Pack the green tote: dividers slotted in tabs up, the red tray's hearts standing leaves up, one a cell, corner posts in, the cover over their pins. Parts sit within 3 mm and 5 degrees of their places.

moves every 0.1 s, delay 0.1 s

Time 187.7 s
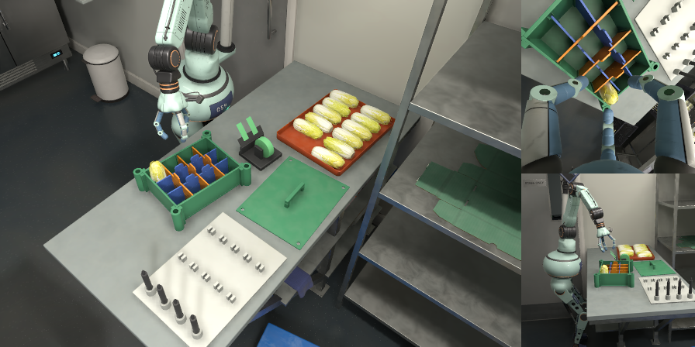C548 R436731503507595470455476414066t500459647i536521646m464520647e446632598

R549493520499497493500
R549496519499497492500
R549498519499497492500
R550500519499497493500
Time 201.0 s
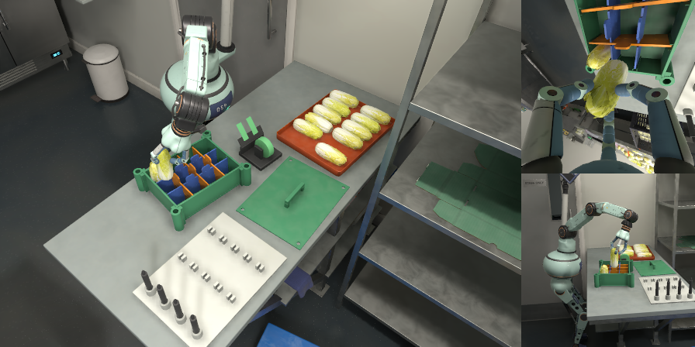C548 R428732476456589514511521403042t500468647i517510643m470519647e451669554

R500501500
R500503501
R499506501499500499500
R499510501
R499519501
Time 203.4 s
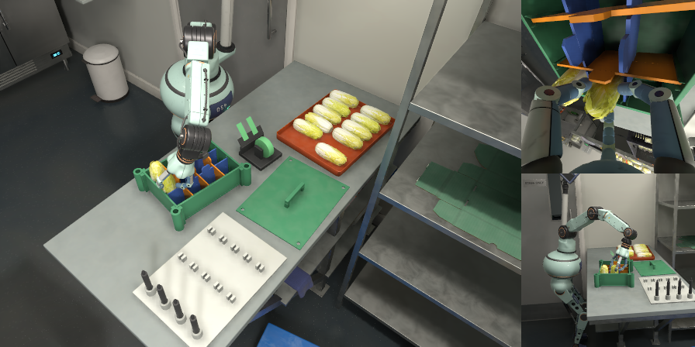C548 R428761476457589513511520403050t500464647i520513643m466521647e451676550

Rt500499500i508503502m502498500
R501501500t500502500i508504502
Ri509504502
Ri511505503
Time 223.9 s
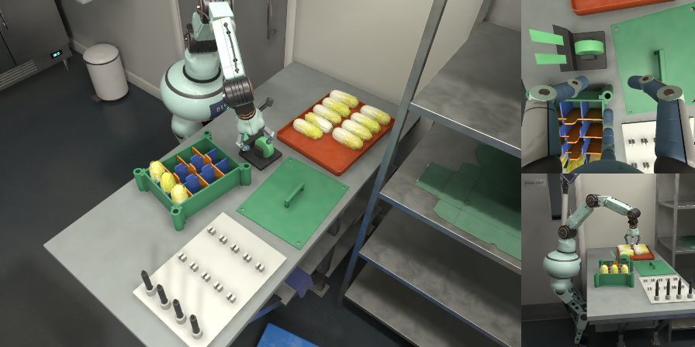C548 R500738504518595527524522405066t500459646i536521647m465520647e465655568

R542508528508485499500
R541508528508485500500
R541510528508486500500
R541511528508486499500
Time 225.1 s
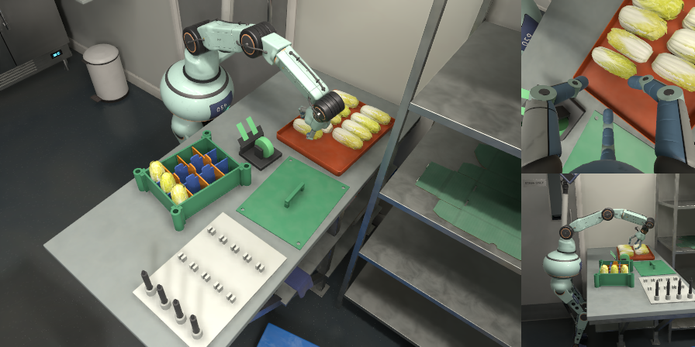C548 R550756543489579561575547453066t500459646i536521647m465520647e499684568

R513530523506489500500
R505524517504493500500
R501517510
R499508504500499499500
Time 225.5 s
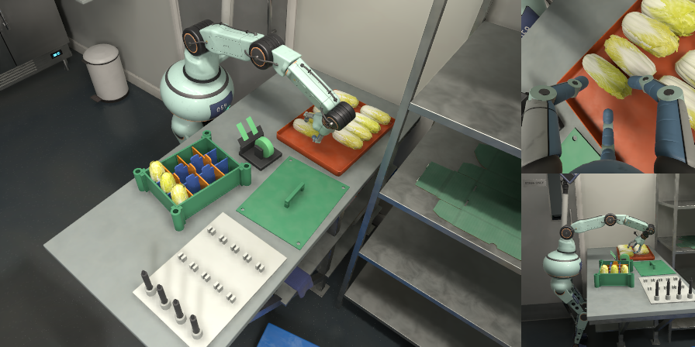C548 R555766552480574564580550467066t500459646i536521647m465520647e507696570

R499503501
R500501500500500500500
R500500500
hold
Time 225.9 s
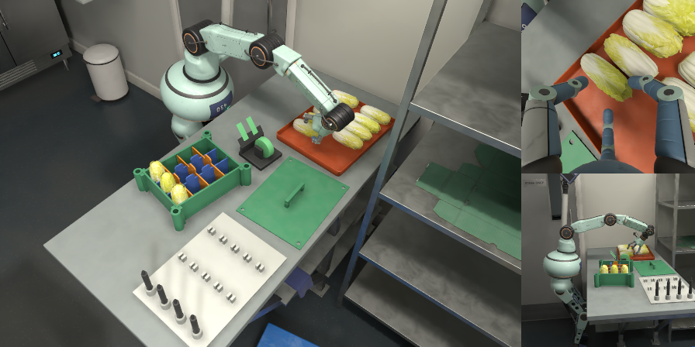C548 R555769553480574564581550468066t500459646i536521647m465520647e507696570

hold
hold
R499503502
R498507505500501500500
R497511508
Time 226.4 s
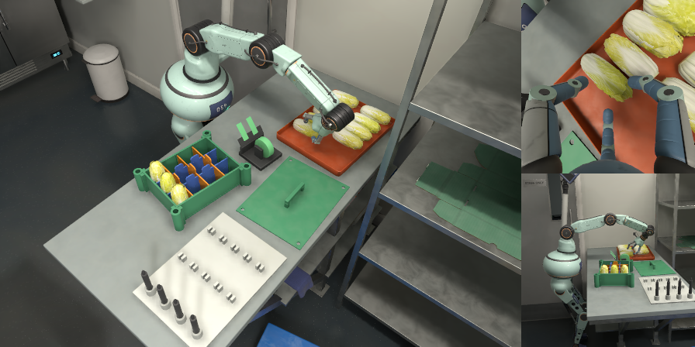C548 R554769553480574564581550468066t500459646i536521647m465520647e507695570

R496513509500501500500
R496514509500501500500
R496513508t500505500i496498500m504498500
R498509506t500503499i495497499m505497499
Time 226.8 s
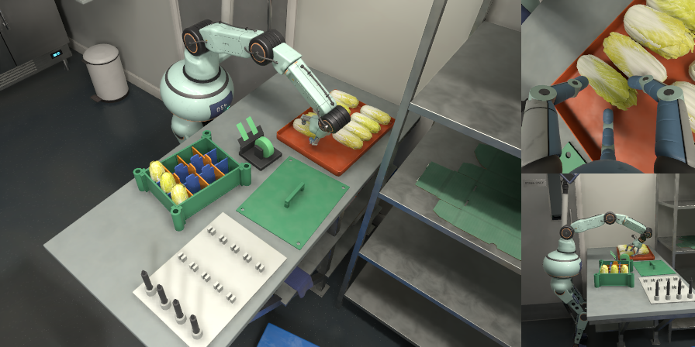C548 R553775557481574565580550467066t500459646i536521647m465520647e507692571

R501505504t500504500i496498500m503498500
Ri497498499m503498499
R501501502t500504500i494497499m505497499
Rt500502499i495498499m504498499
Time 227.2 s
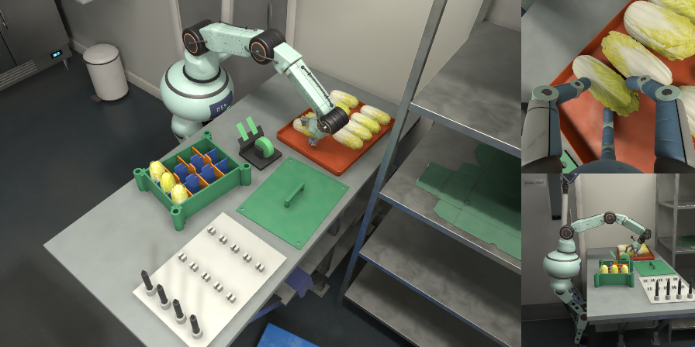C548 R553777559481574565580550467058t500463646i533518646m469518646e507692572

Rt500502499i494498499m504498499
hold
R499498499
R498495498
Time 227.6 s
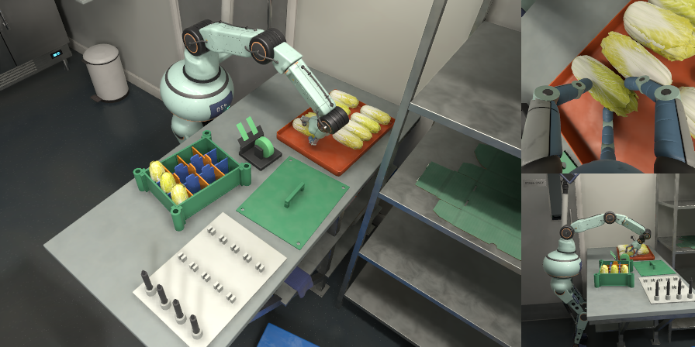C548 R553777559481574565580550467054t500465646i532517646m470516646e508692572

R495491497t500501500
R493487496
R490482496
R488480497
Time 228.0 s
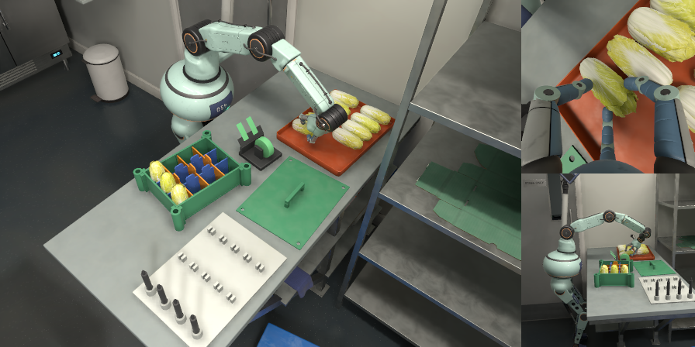C548 R551773558481574565580550466053t500466645i531516646m470516646e506689572

R486479500t500504500i492497499m507497499
R485480504
R488486505
R491491504
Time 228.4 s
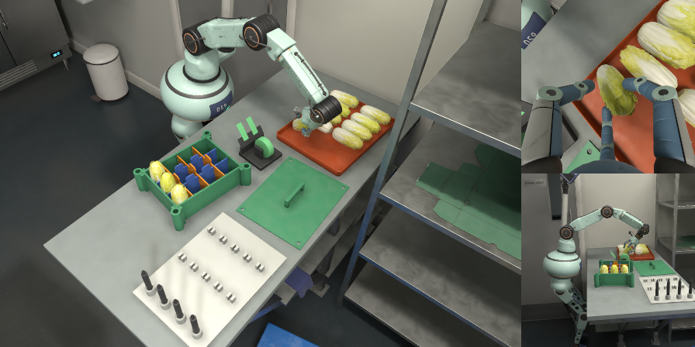C548 R544764559482574565580549466048t500470645i529515646m470515646e502679573

R495496502
R499498501
hold
R500500500
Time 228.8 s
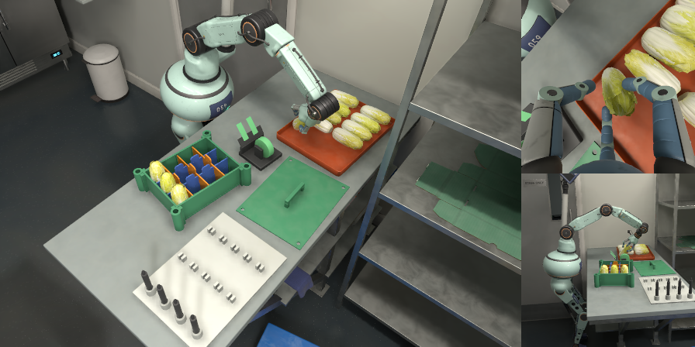C548 R543763559481574565580550466047t500470645i529515646m470515646e501676574

hold
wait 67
R500498502498500499500t500502500i492497498m509497498
R499496504495500498500t500503499i491496497m510497497
R498493507490500497500m510497497
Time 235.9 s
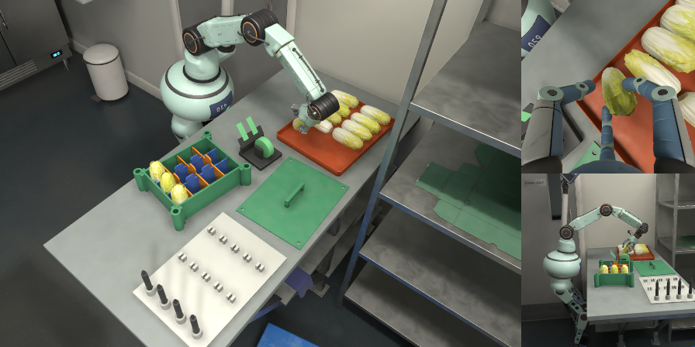C548 R543763560482575564580549466047t500471645i529515646m471514646e500675574

R497491510487500495500i490497497m510497497
R497486511486500495500
R496481509487501496500
R495471505490502497500
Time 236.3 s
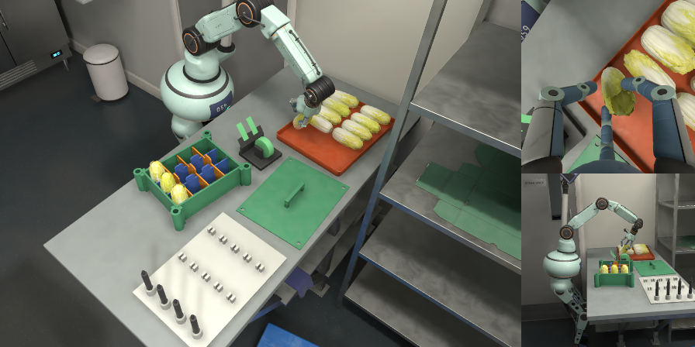C548 R542759563487585550583537458044t500473644i529513646m471513646e496661583

R494462501493504498500
R489456496495506499500
R483455493495507500500
R477457489495508500500
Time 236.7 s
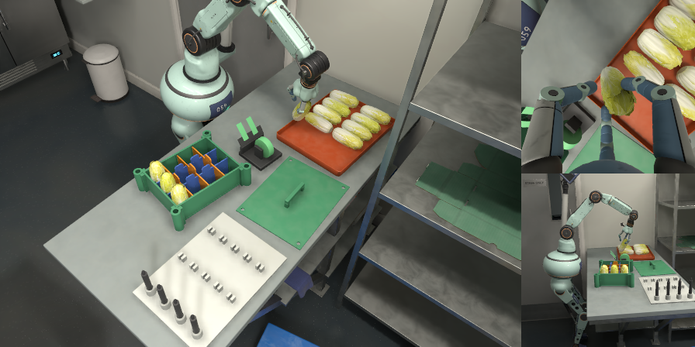C548 R539744563492591540581529449044t500473644i528513646m471513646e487648591

R472459487495508500500
R468464485495508500500
R465467483495508500500
R462470481495508500500
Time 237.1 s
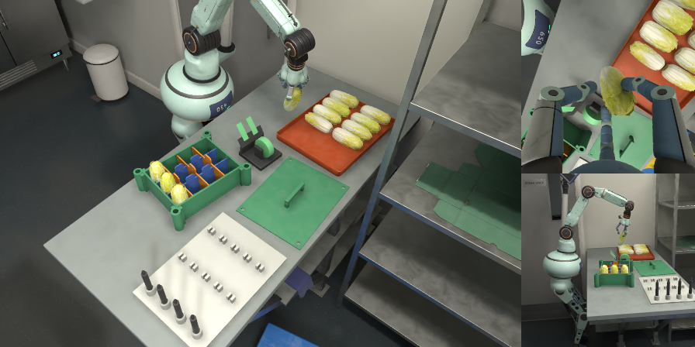C548 R527727558497594533575524438044t500473644i528513646m471513646e475638598

R460473481495507500500
R459477481495507501500
R459479480495508501500
R458482480495508500500
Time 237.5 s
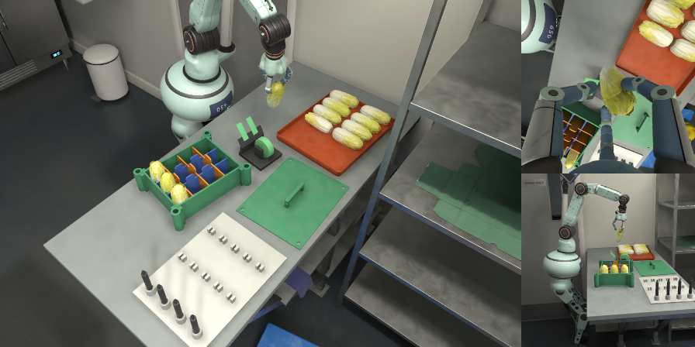C548 R510715549501597526567518428044t500473644i528513646m471513646e464632604

R456484479495508500500
R455486478494508500500
R455487478494508500500
R455489478494508501500
